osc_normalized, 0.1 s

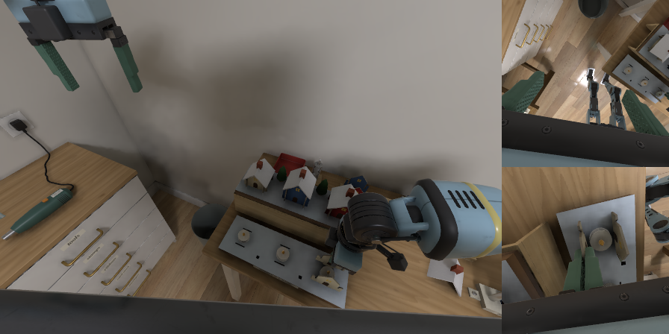R 325 -203 880, 1 1 -100, -93 37 0, 2. L 471 287 1261, 0 0 -100, 0 -100 0, 110. Base. Camera 129 4 1415, 69 3 -72, 5 -100 0

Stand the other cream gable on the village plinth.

[0.003, -0.001, -0.005, 0.000, 0.000, 0.000, 1.00, 0.000, 0.000, 0.000, 0.000, 0.000, 0.000, -1.00, 0.000, 0.000, 0.000]
